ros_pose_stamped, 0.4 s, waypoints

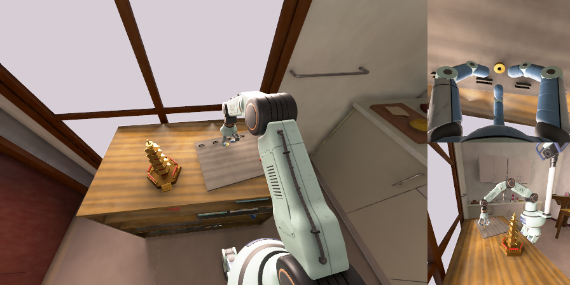R 612 56 33, 0 0 -100, 17 98 0, 36, tips 0 -26 132, 22 13 132, -23 13 132. Base. Head -6 50. Camera 47 202 715, 64 -7 -77, -11 -99 0
pose: {position: {x: 0.6117, y: 0.0560, z: 0.0331}, orientation: {x: -0.087, y: -0.996, z: 0.000, w: 0.000}}
gripper: {position: 0.0361}
thumb: {thumb_x: 0.0000, thumb_y: -0.0263, thumb_z: 0.1325}
index: {index_x: 0.0224, index_y: 0.0128, index_z: 0.1322}
middle: {middle_x: -0.0226, middle_y: 0.0128, middle_z: 0.1324}
base: {forward: 0.0000, left: 0.0000, turn_left: 0.000}
head: {pan: -0.106, tilt: 0.872}

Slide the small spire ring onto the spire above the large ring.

pose: {position: {x: 0.6115, y: 0.0562, z: 0.0310}, orientation: {x: -0.087, y: -0.996, z: 0.001, w: 0.000}}
thumb: {thumb_x: 0.0000, thumb_y: -0.0262, thumb_z: 0.1325}
index: {index_x: 0.0223, index_y: 0.0123, index_z: 0.1318}
middle: {middle_x: -0.0228, middle_y: 0.0126, middle_z: 0.1324}
